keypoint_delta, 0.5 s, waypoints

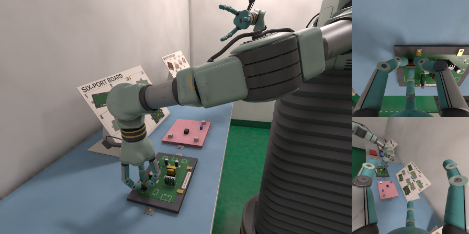R 250 -20 974, -78 7 -62, -62 6 78, 142, tips 0 -82 147, 71 41 147, -71 41 147. L -114 379 396, 1 100 0, -20 0 98, 15, tips 0 16 146, 13 -7 146, -13 -7 146. Base. Camera 420, -2 42 91, 100 6 0

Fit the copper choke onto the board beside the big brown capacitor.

R500500500t500500500 L503507499501500486495500515t500494498i492504496m506504497 B500500500
